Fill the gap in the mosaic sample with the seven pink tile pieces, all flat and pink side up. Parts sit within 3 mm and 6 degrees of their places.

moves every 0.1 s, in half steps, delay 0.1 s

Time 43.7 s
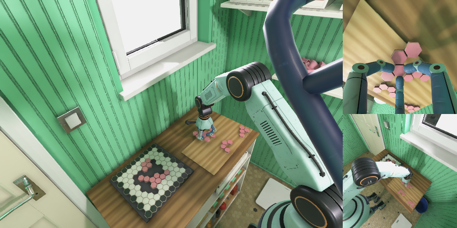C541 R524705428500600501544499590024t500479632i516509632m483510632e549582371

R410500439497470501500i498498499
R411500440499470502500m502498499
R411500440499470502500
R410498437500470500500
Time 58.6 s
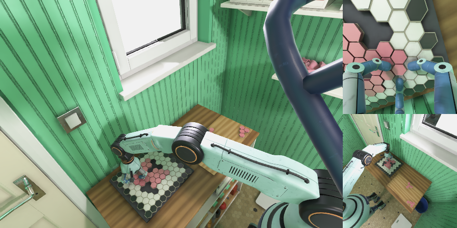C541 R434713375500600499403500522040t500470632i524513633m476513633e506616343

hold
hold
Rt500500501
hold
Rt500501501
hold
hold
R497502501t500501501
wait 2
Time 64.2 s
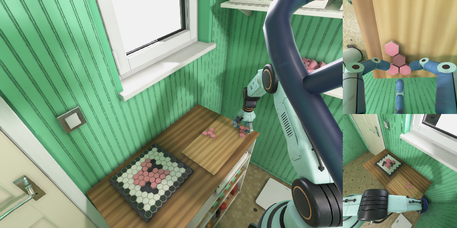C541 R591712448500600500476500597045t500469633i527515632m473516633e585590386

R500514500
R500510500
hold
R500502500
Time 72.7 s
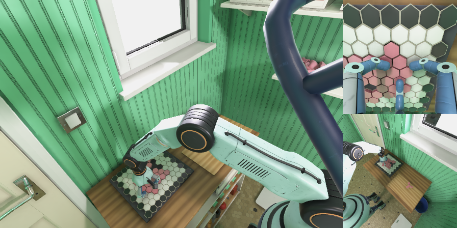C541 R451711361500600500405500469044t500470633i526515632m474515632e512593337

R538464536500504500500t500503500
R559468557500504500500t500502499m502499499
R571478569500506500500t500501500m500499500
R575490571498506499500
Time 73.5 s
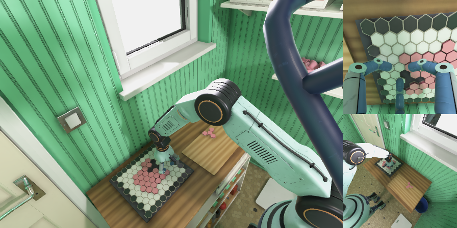C541 R479705388500600500402500478038t500473633i523514632m476514633e528581351

R575500571500506500500
R576500572501506498500
R575500571501506498500
R575500571502506501500
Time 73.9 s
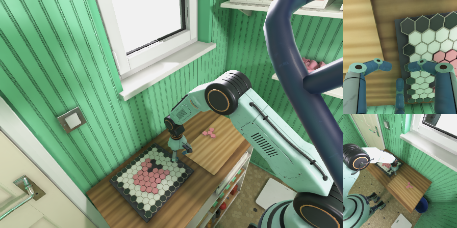C541 R496705404500600499402500482038t500473633i523514632m476514633e536580360

R575500571502506501500
R575500571501506498500
R575500571501506498500
R575500571500506500500
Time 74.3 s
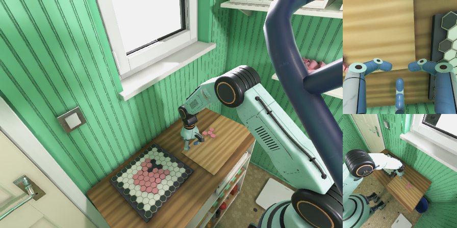C541 R512705420500600500401500487038t500473633i523514632m476514633e545582368

R575500571500506500500
R576500572501508498500
R576502572501508498500
R569502569502506501500
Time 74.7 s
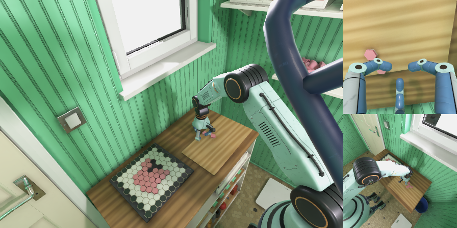C541 R529705435500600499400500492038t500473633i523514632m476514633e553586376

R559508557502504501500
R545516541
R525518523501502498500
R509514509
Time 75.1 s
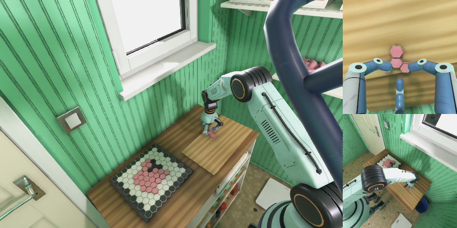C541 R538707445500600500400500494038t500473633i523514632m476514633e559591381

R504508502
hold
R500500500
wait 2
R502504501500502500500
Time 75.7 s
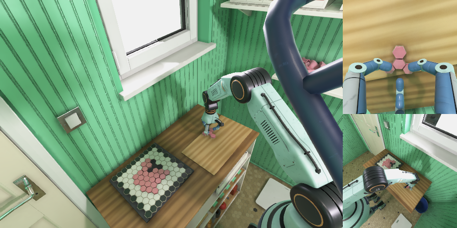C541 R539709445500600500400500495038t500473633i523514632m476514633e559592382

R504510500500504500500
R504514500500504500500
R503516499
R500518500
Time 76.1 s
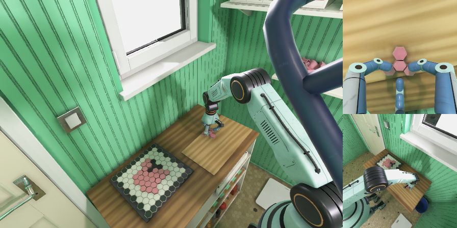C541 R540711445500600500400500497038t500473633i523514632m476514633e559593382

R500516500
R500514500
R500510500
hold
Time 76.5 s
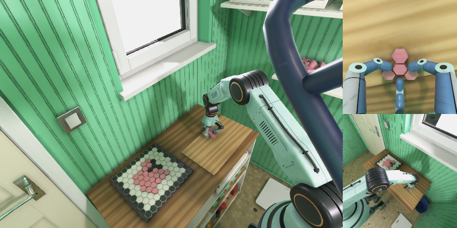C541 R540714445500600500400500497038t500473633i523514632m476514633e558595383

R500502500
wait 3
Rt500505500i496497501m505497500
hold
Ri496497500m505497500
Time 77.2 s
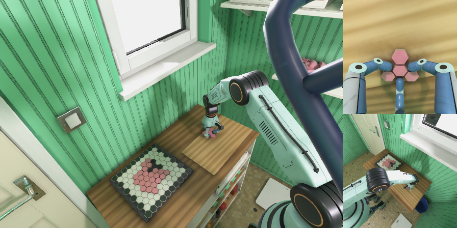C541 R540715445500600500400500497034t500476633i522513633m478512633e558595383

Rt500503500i495497500m505497500
Rt500503500i495497500m505497500
Rt500503500i495497500m505497500
Rt500500499i498499498m502499498
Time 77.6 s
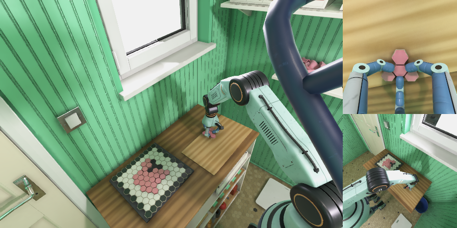C541 R540714445500600500400500497025t500479633i518510634m483510634e558595383

Rt500502497i495498496m505498496
Ri495497495m505497495
Ri495497497m505497497
Rt500502499m504498498
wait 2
R500496500
R498490499
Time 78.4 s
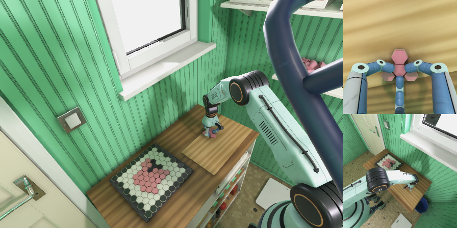C541 R540714445500600500400500497024t500479632i517509632m484509632e558595383

R490478493500498500500
R478470485500494500500
R455464469500488500500
R430466456500482500500
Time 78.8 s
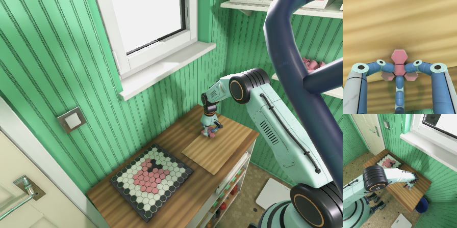C541 R534708442500600500400500492023t500479632i517509632m484509632e556590380

R417474447500476500500
R416488444498476499500
R416496444497476501500
R414498443499476502500
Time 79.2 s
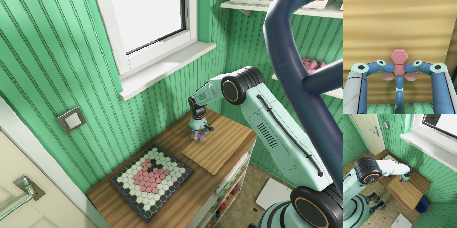C541 R516705430500600500403500474023t500479632i517509632m484509632e547586372

R412500442500476500500
R414500443500476500500
R414500443499476502500
R414500443499476502500
